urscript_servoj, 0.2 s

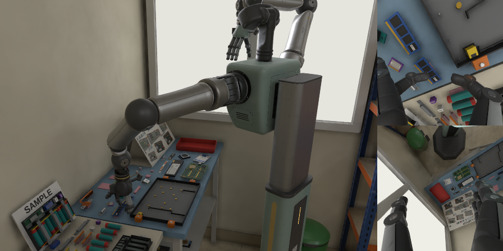R joints 0 147 59 121 -84 73 69, 293 -178 604, 0 0 -100, 0 100 0, 126, tips 0 -75 145, 23 74 147, 0 74 147, -23 74 147. L joints 72 88 -109 104 -51 -10 97, 346 525 32, 6 0 -100, -99 9 -6, 38, tips 0 28 129, 23 -101 130, 0 -27 131, -23 -101 130. Torso joints 815. Base. Camera -615 1116 790, 66 -67 -34, -71 -70 0
servoj([-0.0064, 2.5647, 1.0339, 2.1041, -1.4716, 1.2811, 1.2075]) # right
rq_move(0) # right
set_thumb([0.000, -0.075, 0.145]) # right
set_index([0.023, 0.074, 0.147]) # right
set_middle([0.000, 0.074, 0.147]) # right
set_ring([-0.023, 0.074, 0.147]) # right
servoj([1.2596, 1.5420, -1.8942, 1.8174, -0.8927, -0.1665, 1.6986]) # left
rq_move(179) # left
set_thumb([0.000, 0.028, 0.129]) # left
set_index([0.023, -0.101, 0.130]) # left
set_middle([0.000, -0.027, 0.131]) # left
set_ring([-0.023, -0.101, 0.130]) # left
set_torso([0.815])
set_base([0.000, 0.000, 0.0000])

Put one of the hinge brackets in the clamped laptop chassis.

servoj([-0.0096, 2.5590, 1.0379, 2.1108, -1.4672, 1.2778, 1.2170]) # right
servoj([1.3481, 1.4799, -1.9699, 1.6852, -0.8965, -0.0754, 1.3175]) # left
rq_move(177) # left
set_thumb([0.000, 0.029, 0.129]) # left
set_index([0.023, -0.103, 0.129]) # left
set_ring([-0.023, -0.103, 0.129]) # left
set_torso([0.817])
set_base([0.000, 0.000, -0.0002])
